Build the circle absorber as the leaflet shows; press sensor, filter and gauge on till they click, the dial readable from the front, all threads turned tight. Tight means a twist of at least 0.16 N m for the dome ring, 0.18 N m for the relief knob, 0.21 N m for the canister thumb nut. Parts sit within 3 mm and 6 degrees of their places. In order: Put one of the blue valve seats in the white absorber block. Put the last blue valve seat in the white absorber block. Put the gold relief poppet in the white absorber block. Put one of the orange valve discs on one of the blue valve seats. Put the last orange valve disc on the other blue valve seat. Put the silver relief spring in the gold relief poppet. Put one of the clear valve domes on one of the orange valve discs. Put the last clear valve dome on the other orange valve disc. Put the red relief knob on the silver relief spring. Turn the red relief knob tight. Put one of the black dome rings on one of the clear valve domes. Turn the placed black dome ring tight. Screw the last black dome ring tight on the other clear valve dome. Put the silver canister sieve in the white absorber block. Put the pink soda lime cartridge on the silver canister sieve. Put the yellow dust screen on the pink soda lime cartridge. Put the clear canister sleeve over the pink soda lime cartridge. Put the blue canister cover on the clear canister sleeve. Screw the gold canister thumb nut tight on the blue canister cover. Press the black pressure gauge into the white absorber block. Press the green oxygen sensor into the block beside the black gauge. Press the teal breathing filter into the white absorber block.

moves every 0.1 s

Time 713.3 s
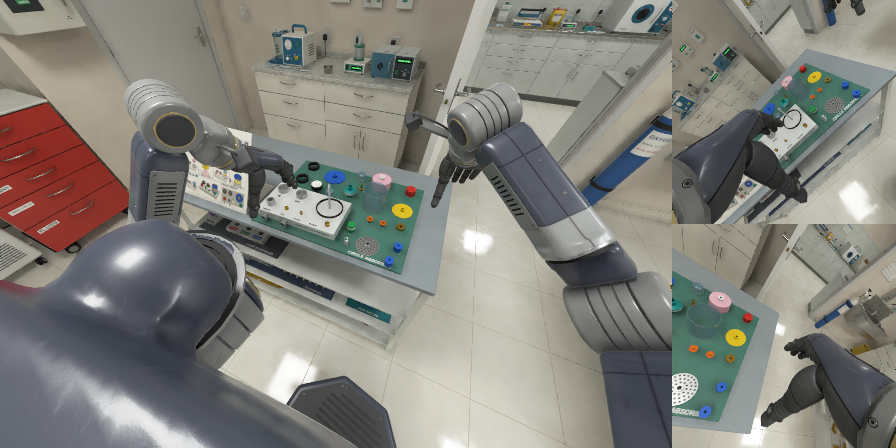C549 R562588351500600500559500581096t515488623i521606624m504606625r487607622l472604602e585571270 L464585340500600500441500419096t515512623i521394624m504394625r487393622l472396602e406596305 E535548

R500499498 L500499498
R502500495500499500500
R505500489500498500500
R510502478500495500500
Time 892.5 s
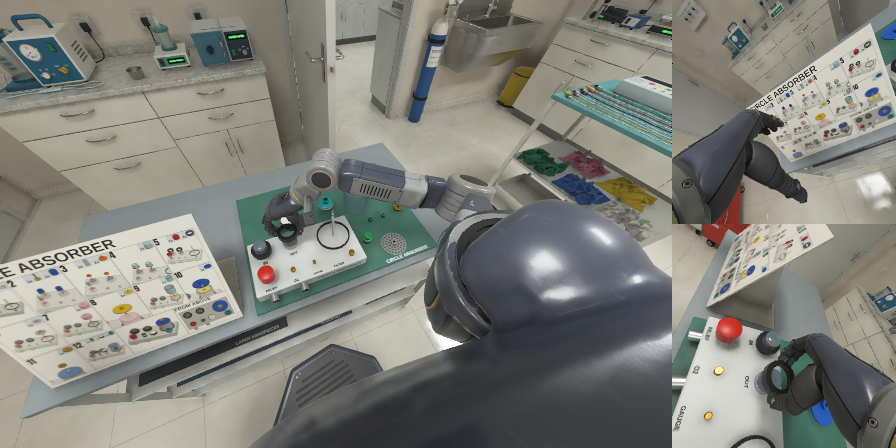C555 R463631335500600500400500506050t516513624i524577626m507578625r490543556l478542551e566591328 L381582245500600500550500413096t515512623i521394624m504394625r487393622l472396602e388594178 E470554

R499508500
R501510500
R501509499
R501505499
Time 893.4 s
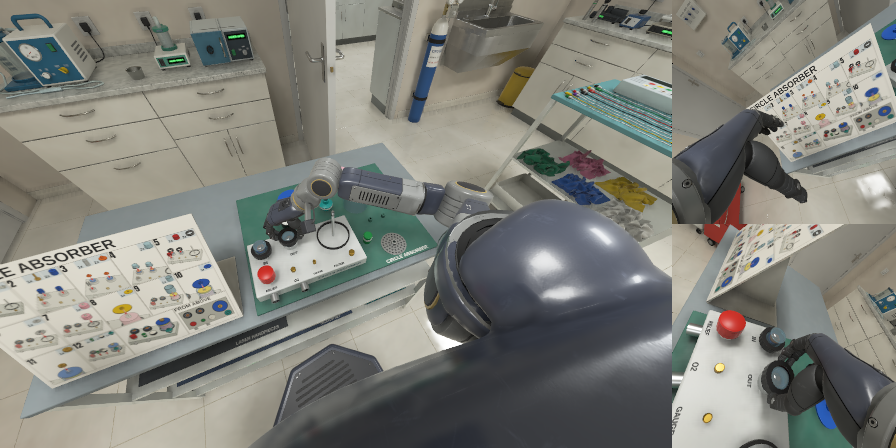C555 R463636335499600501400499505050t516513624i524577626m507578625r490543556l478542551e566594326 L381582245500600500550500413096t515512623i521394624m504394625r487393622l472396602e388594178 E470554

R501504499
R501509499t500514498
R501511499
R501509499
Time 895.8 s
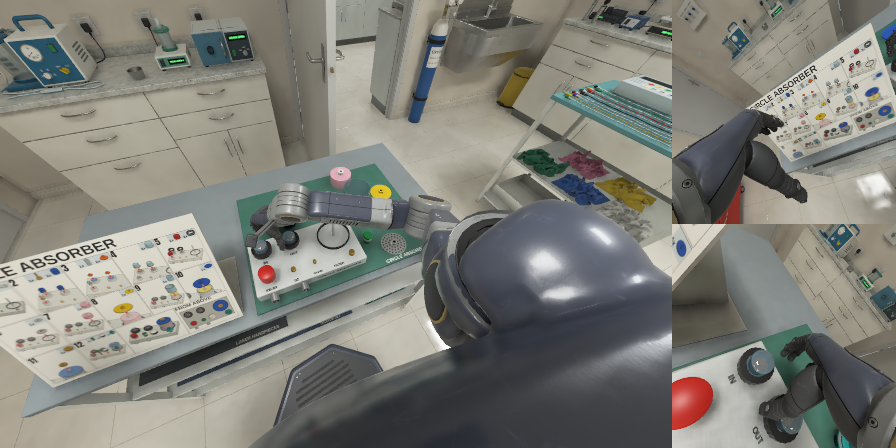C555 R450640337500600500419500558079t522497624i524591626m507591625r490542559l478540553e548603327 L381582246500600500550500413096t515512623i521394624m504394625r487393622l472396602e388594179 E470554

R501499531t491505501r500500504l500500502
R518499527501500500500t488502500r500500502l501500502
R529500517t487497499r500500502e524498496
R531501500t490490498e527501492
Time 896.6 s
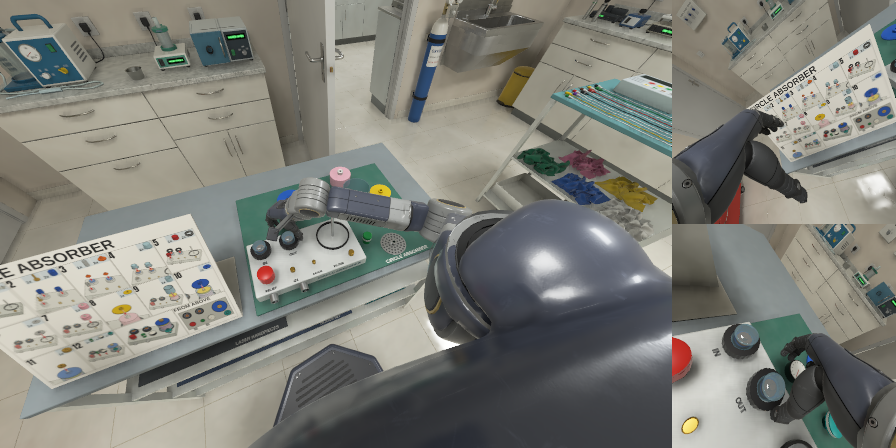C555 R460641340500600501419499559081t505496622i524592626m507592625r490540566l478539559e558604322 L381582245500600500550500413096t515512623i521394624m504394625r487393622l472396602e388594178 E470554

R475500483t510499501
R469499497t510505502
R470499513t505509502
R481499528t500510501e484489511
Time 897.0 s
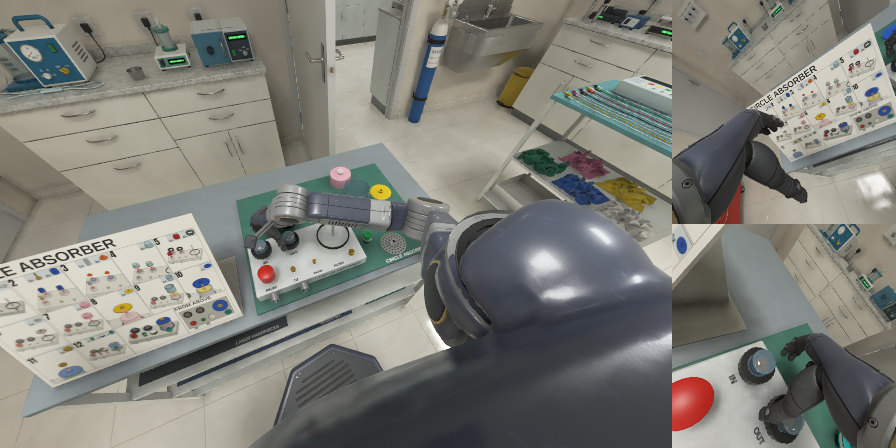C555 R448641338500600500419500559084t521493623i524592626m507592625r490540566l479539559e548604326 L381582246500600500550500413096t515512623i521394624m504394625r487393622l472396602e388594179 E470554

R496499536t496509501e497488509
R517498532t493506500e515494502
R534498520t492502500e530500494
R539499500t495498500e534505487
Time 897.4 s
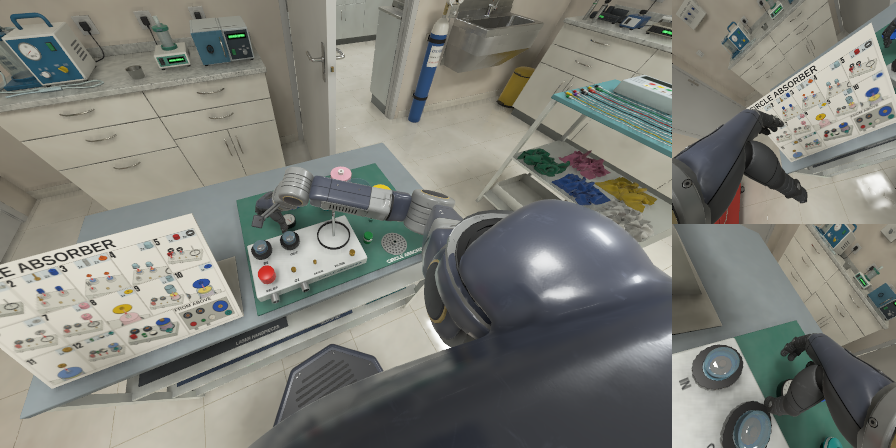C555 R453641350500600500419500559070t517507624i524592626m507592625r490540566l479539559e553601326 L381582245500600500550500413096t515512623i521394624m504394625r487393622l472396602e389594178 E470554

R535500481t497504500i500497500m500496500e532509483
R523500465t501504500i500496500m500495500e521511483
R511500458500497500500i500496500m500495500e511510487
R502500470499480499500t504502500i500496500m500495500e511494500
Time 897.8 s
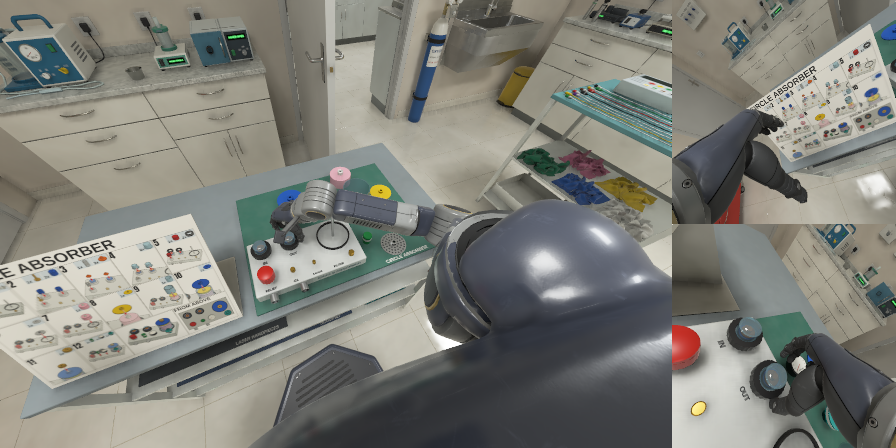C555 R463641337499600501418499557064t512509624i524588626m507587625r490540566l479539559e563606319 L381582245500600500550500413096t515512623i521394624m504394625r487393622l472396602e388594178 E470554

R500501489500463499500t503499500i500496500m500495500e512477512
R501500501500456500500i500496500e509471517
R501499502500456500500t501505500i500498500
R500498502500455500500t500502500
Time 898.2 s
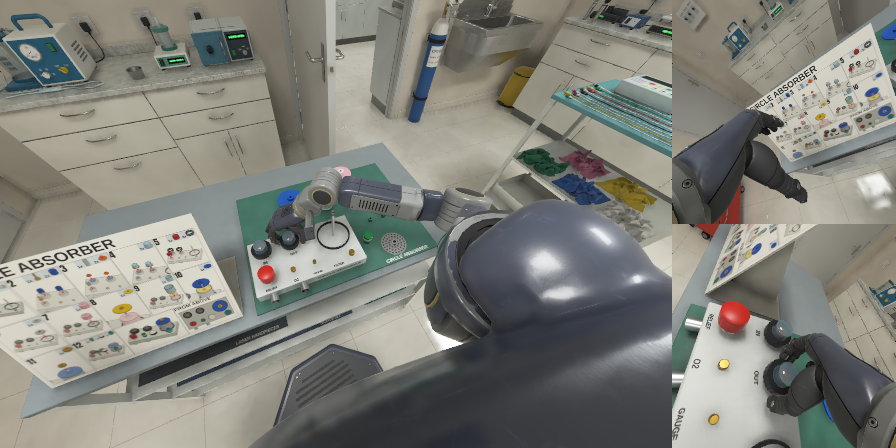C555 R464641335501600501400501501059t515510624i524584626m507583625r490540566l479539559e566596325 L381582245500600500550500413096t515512623i521394624m504394625r487393622l472396602e388594178 E470554

R500498501500459501500t501508500i500497500m500496500r500501499l500500499
R500498500500490502500t500502500i500499500m500499500r500501500l501500500
R500499499500525501500t500499500i500499500r500500501e508518485
R500499498499529501500l500500501e507524481
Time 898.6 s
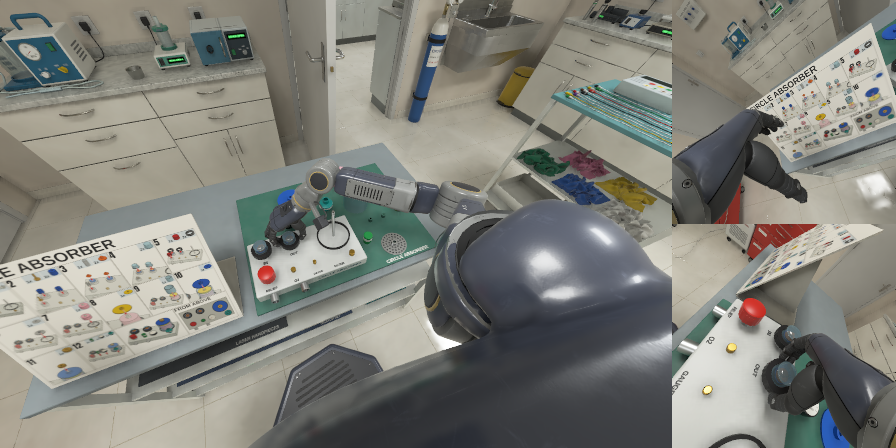C555 R464641335500600500401500485055t515512624i524582626m507581625r490540566l479539559e565597325 L381582245500600500550500413096t515512623i521394624m504394625r487393622l472396602e389594178 E470554

R500498499500515501500
hold
hold
hold
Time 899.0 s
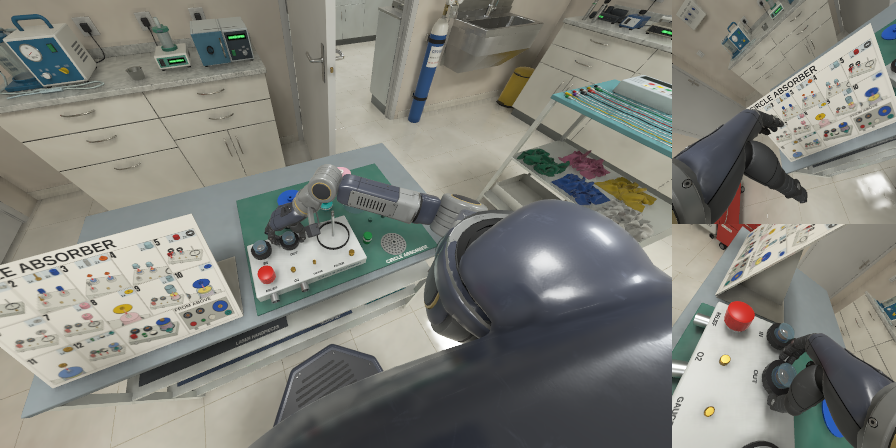C555 R463641335499600500400499498056t515511624i524582626m507582625r490540566l478539560e565600322 L381583245500600500550500413096t515512623i521394624m504394625r487393622l472396602e388594178 E470554

hold
R501499499500506500500i500494500m500495500
R501499500500514500500i500490500
R501500499500522500500i500495500m500495500
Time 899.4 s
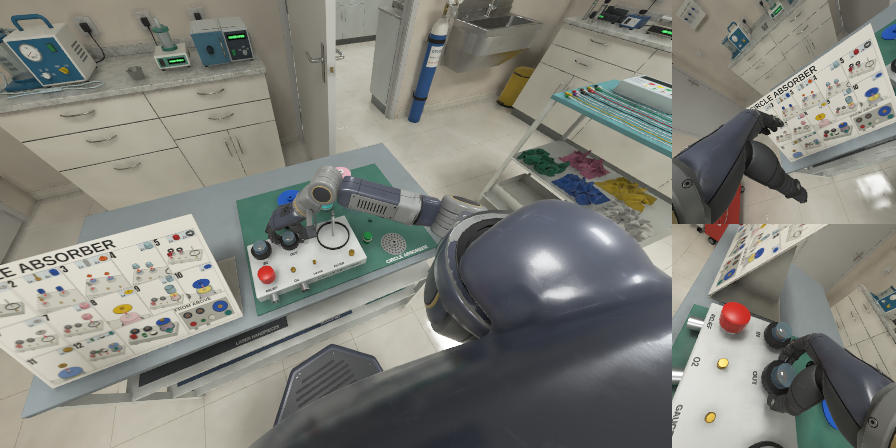C555 R463641335499600500400499508053t515511624i524579626m507579625r490540566l478539560e565601321 L381582245500600500550500413096t515512623i521394624m504394625r487393622l472396602e388594178 E470554

R502500500500527500500t501511499i499497499m500496499r500500499l501500499
R502500500500529500500t502524496i499492498m499491497r500500497l501500497
R502500500500529500500t503532493i498487497m499486496
R501499499500529500500i498486498r500500497l500500497
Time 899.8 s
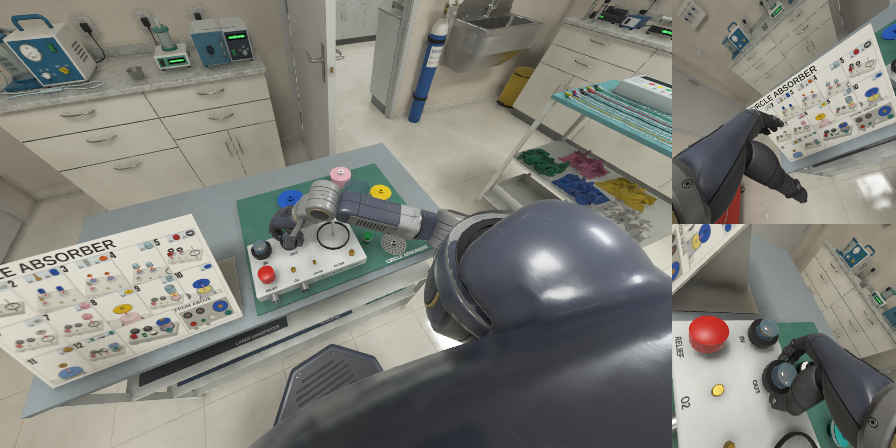C555 R463641335500600500412500548049t513515624i524578625m506578625r490540564l479539557e563608317 L381582245500600500550500413096t515512623i521394624m504394625r487393622l472396602e388594178 E470554

R500499500500530500500t505531493i498483497m500484496r500500497
R500499500500530500500t507530493r500500497l500500498e479513496
R501499500500530500500t509531493r500500497l501501498
R501499500500530500500
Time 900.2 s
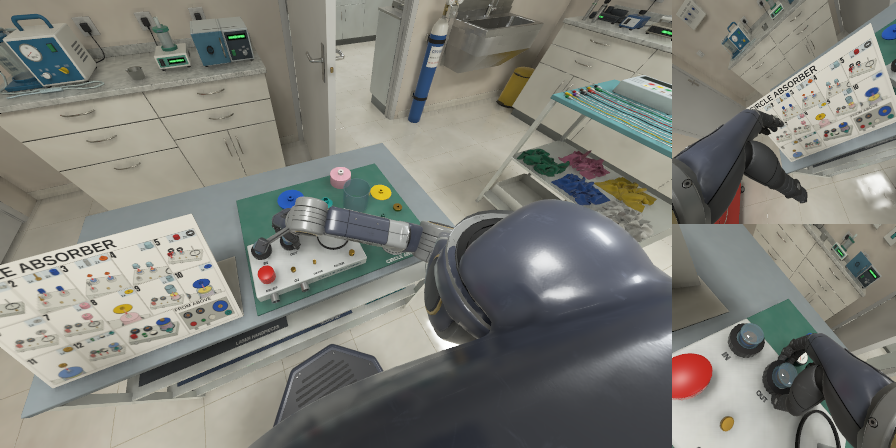C555 R463641335499600500441500581048t509515624i525577625m507578625r490540560l479540555e555615314 L381583245500600500550500413096t515512623i521394624m504394625r487393622l472396602e389594178 E470554

R501499500500530500500t512531493r500501497l500501498
R502499500500531500500t516532493m498483495l500500498e470505502
R501499499500496500500t520532493l500500498
Rt524531493r499501498l500501498
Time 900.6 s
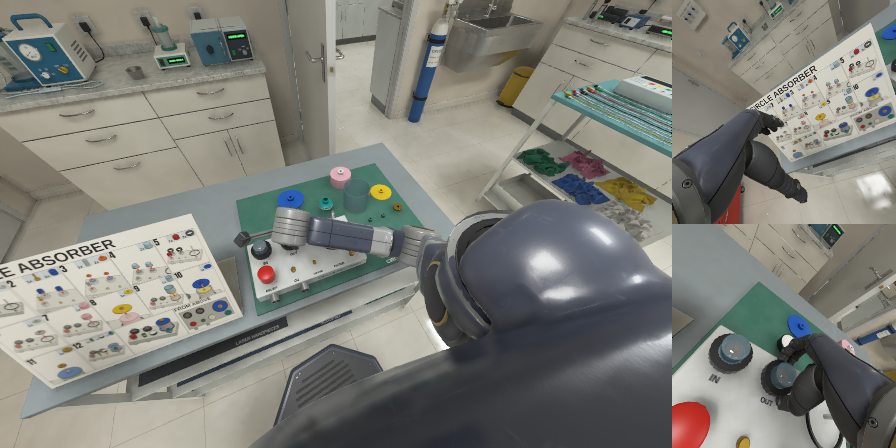C555 R464641335500600500462500593046t506515623i525577625m506575625r491541558l479540552e549617314 L381582245500600500550500413096t515512623i521394624m504394625r487393622l472396602e389594178 E470554

Rt521532492i497484497m500488497
hold
Rt515532492i497482497r500502499
R499499499500500500500
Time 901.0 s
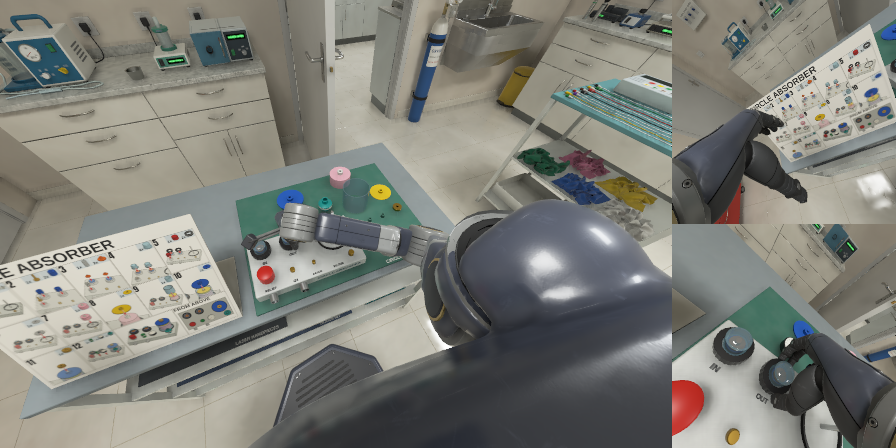C555 R464641336500600500457500590047t511515624i524578625m505575625r490542556l478542551e550616313 L381582245500600500550500413096t515512623i521394624m504394625r487393622l472396602e388594178 E470554

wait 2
Rt515533492
Rt514530493i497484497m500491497
Rt507514499i499493499m500496499
Rt500499500i500501500m500501500
Rt500498500i500502500m500502500
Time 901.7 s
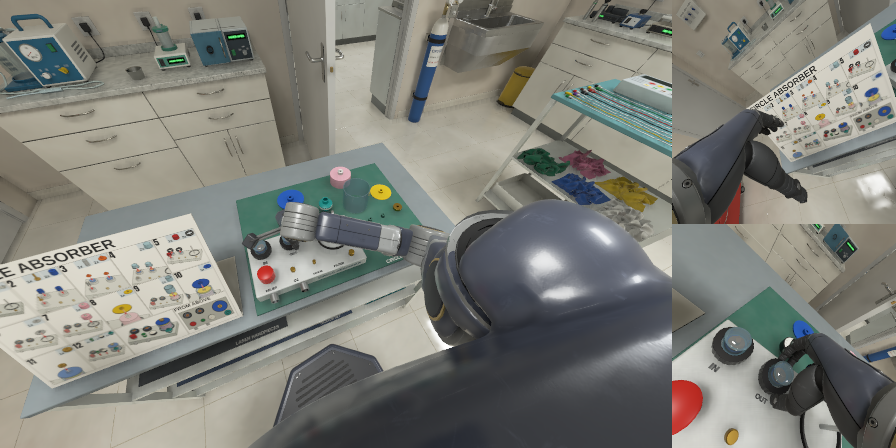C555 R464641336500600500457500590048t512514624i524578625m506575625r490543556l478542551e550616314 L381582245500600500550500413096t515512623i521394624m504394625r487393622l472396602e388594178 E470554

Rt501498500i500503500m500503500
Rt502497500i500504500m500503500
Rt503497500i500504500m500505500r500499502l500499501
R501500499t503499500i500501500m501505500r500498506l500498505
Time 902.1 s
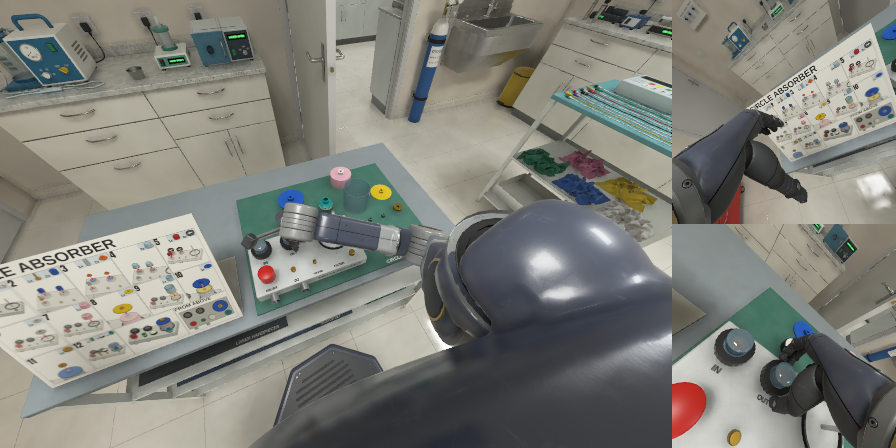C555 R464641336500600500457500590057t512510624i524583625m505580625r490543556l478541551e550616314 L381582245500600500550500413096t515512623i521394624m504394625r487393622l472396602e388594178 E470554

Rt502501500i500499500m501503500r500499505l500499504
Rt502502500r500499503l501498504
Rr500500502l501499504
Rr500500502l501499504
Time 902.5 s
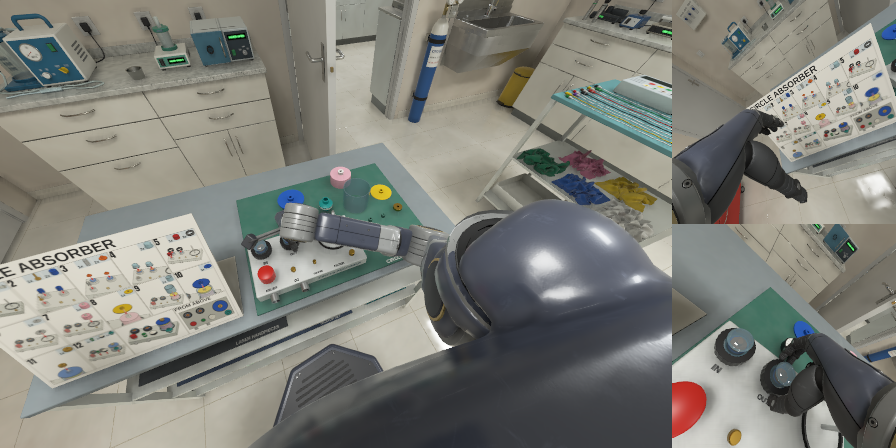C555 R464641336500600500457500590057t515511624i524582625m506582625r490541562l479539557e550616314 L381582245500600500550500413096t515512623i521394624m504394625r487393622l472396602e388594178 E470554

Rt500501500r500500502
Rr500500502
Rr500500502
hold
R502500500500500501500r500499501
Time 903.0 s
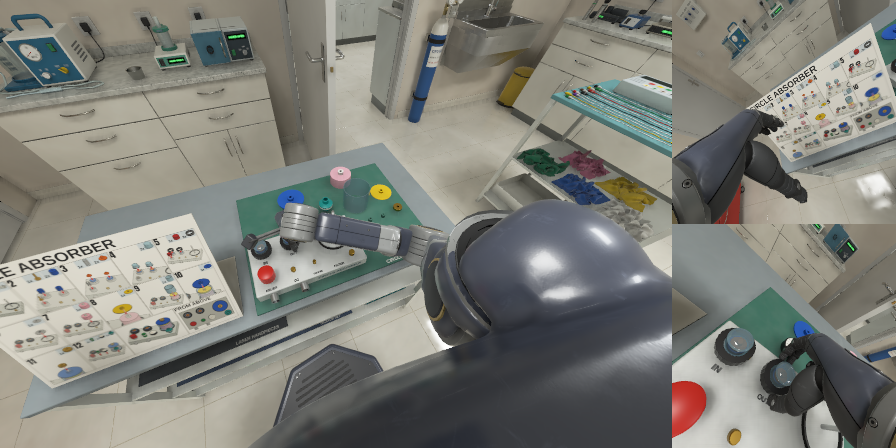C555 R464641336500600500457500590056t515511624i524582625m506582625r490541565l479539559e550616314 L381582245500600500550500413096t515512623i521394624m504394625r487393622l472396602e388594178 E470554

Rr500499501
hold
hold
R499499498t500495500i500505500m500505500
R497498497
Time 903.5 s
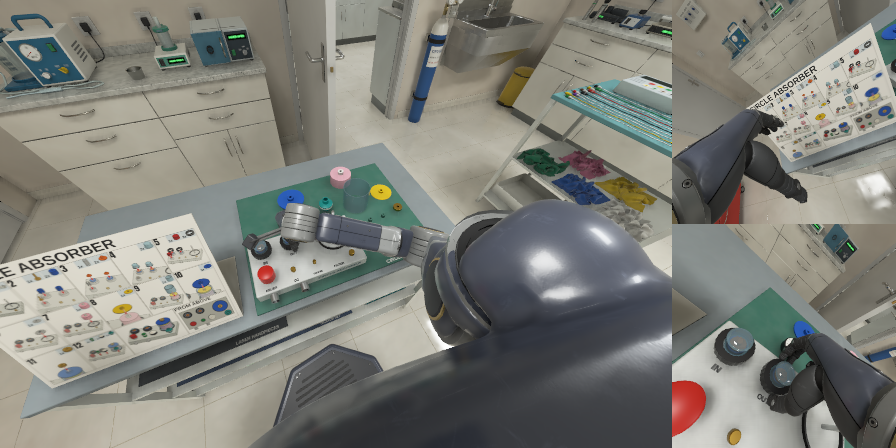C555 R464641335499600500457500590058t515510624i524583625m506584625r490540566l479539559e551617313 L381582245500600500550500413096t515512623i521394624m504394625r487393622l472396602e388594178 E470554

R498494498t500496500
R500490499
R501483500
R502478500
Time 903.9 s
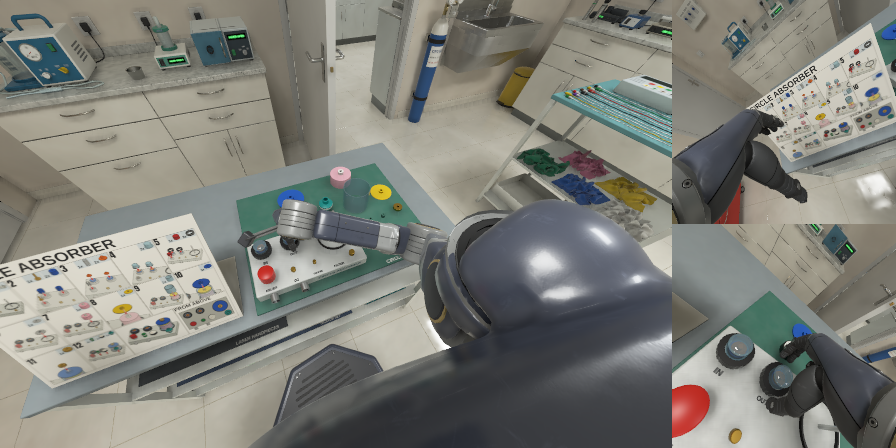C555 R463637335499600500457500590066t515507624i524587625m506587625r490540566l479539559e548615315 L381582245500600500550500413096t515512623i521394624m504394625r487393622l472396602e388594178 E470554

R501481499
R501487499
hold
R501498500
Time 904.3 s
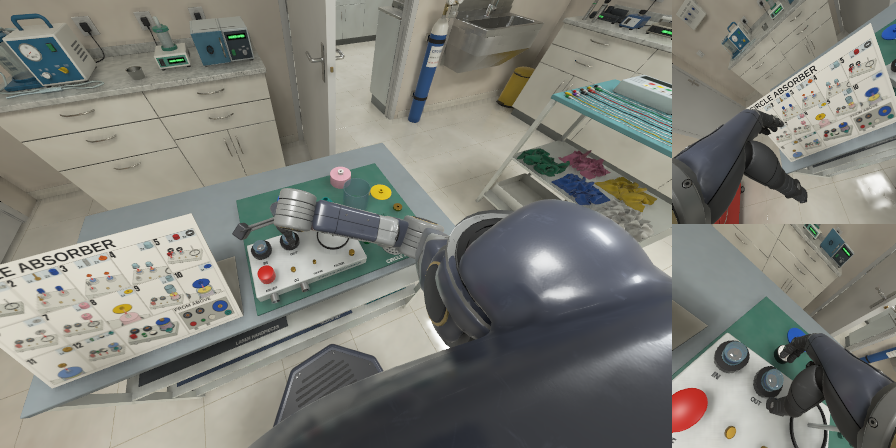C555 R463631335499600500457500590066t515506624i524587625m506587625r490540566l479539559e547613318 L381582245500600500550500413096t515512623i521394624m504394625r487393622l472396602e388594178 E470554

hold
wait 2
Rt501498500i499503500m499495499
Rt500492501i496509501m499479491
Rt500486500i493515499m499460469
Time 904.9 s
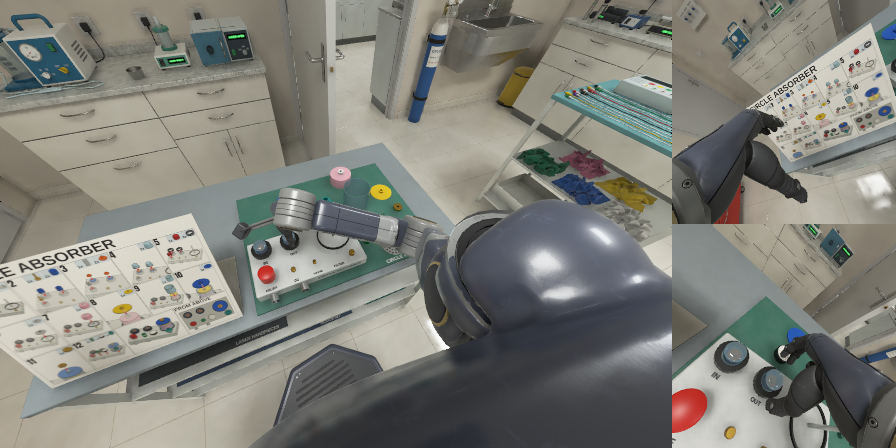C555 R463631335499600500457500590067t515503625i522592626m506579622r490540566l479539559e546613318 L381582245500600500550500413096t515512623i521394624m504394625r487393622l472396602e388594178 E470554

Rt500485499i493514498m500465461
Rt500490498m501481463
Rm501495480
hold
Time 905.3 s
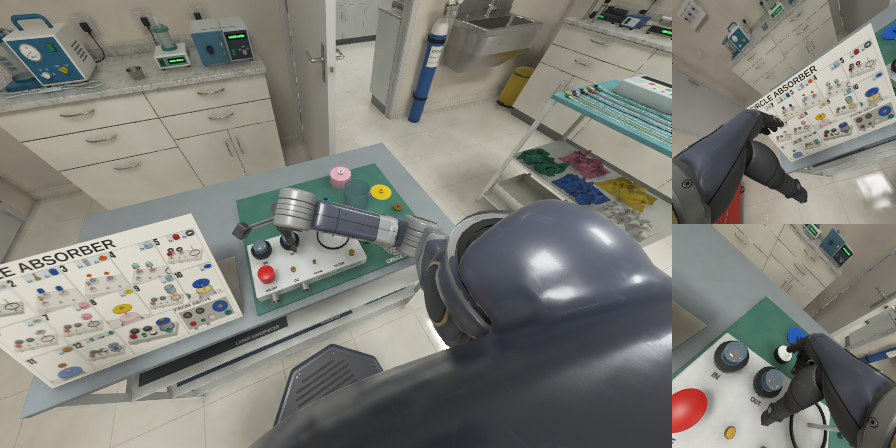C555 R463631335499600500457500590071t515489623i516605624m506544580r490540566l479539559e546613318 L381582245500600500550500413096t515512623i521394624m504394625r487393622l472396602e388594178 E470554

Rm500500497
R501499499
R502494499
R503489500t500508501i499496501
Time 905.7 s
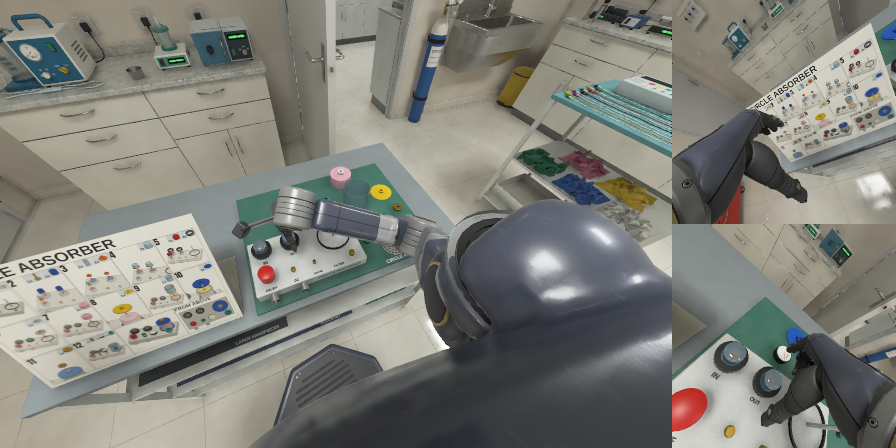C555 R464630335499600500457500590071t515488623i516606624m506543575r490540566l479539559e546613318 L381582245500600500550500413096t515512623i521394624m504394625r487393622l472396602e388594178 E470554

R508481501499497501500t500515501i499489502e504492507
R516475501499494502500t500515498i500488501e514491506
R529475502498489504500t500512493i500487496
R540478502496485505500t501512485i500490491
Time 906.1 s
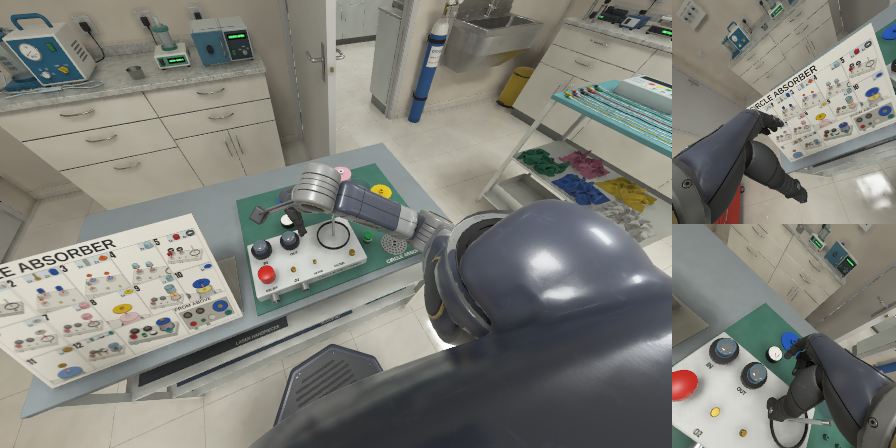C555 R473619336495600497446500584043t515508620i515588623m506543574r490540566l479539559e553611319 L381582245501600500550500413096t515512623i521394624m504394625r487393622l472396602e389594178 E470554

R547480503496482505500t501510486i501487483
R550482504495481505500t501511490i501489487
R552486504494480505500t501511495i501490492
R552490504494479505500t501508498i501491498e533501469
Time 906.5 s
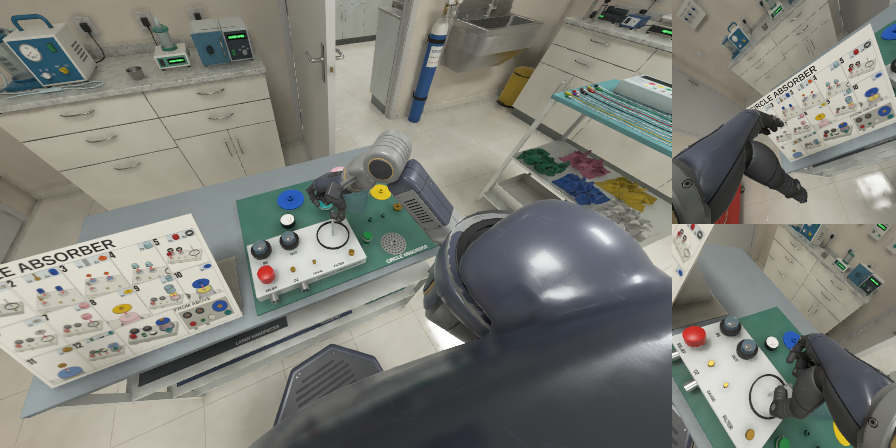C555 R494612337490599488424500565021t517522607i516573608m506543574r490540566l479539559e571613306 L381582245500600500550500413096t515512623i521394624m504394625r487393622l472396602e388594178 E470554

R553496504493479505500t501503499i501494499e527500472
R553502504493479505500
R551509504493479504500t500499500i500499500
R550514503493479503500t499500500e518491489
